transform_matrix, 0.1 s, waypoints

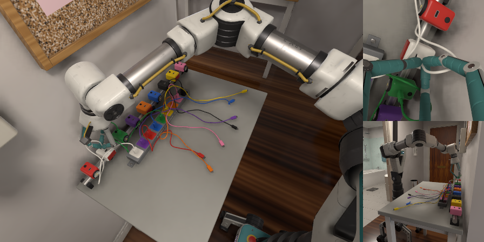R 708 29 108, 25 9 -96, 97 -9 24, 0, tips 0 -9 197, 5 1 199, -1 4 198. Base. Camera 277 201 681, 32 -53 -79, -88 -47 -4
matrix: 0.061 0.967 0.247 0.708 0.992 -0.086 0.090 0.029 0.108 0.239 -0.965 0.108; gripper: 0.000; thumb: 0.000 -0.009 0.197; index: 0.005 0.001 0.199; middle: -0.001 0.004 0.198
base: 0.000 0.000 0.000

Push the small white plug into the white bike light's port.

matrix: 0.168 0.955 0.242 0.708 0.979 -0.190 0.070 0.029 0.113 0.226 -0.968 0.110; gripper: 0.034; thumb: 0.000 0.010 0.189; index: -0.026 -0.015 0.181; middle: 0.025 -0.015 0.182
